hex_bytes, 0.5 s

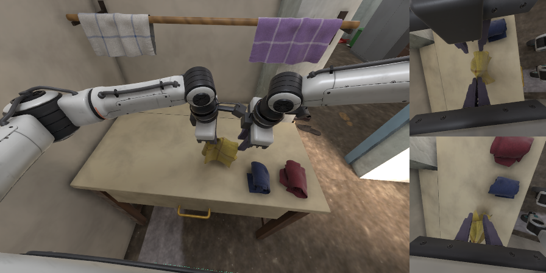R 130 416 337, -10 95 29, -10 28 -95, 30. L 30 415 349, 16 95 26, -11 28 -95, 3. Base. Head 6 49. Camera 1358, 0 75 66, 100 0 0

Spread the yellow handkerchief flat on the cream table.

800800800800800800C34800800800800800800F6F800800800800800
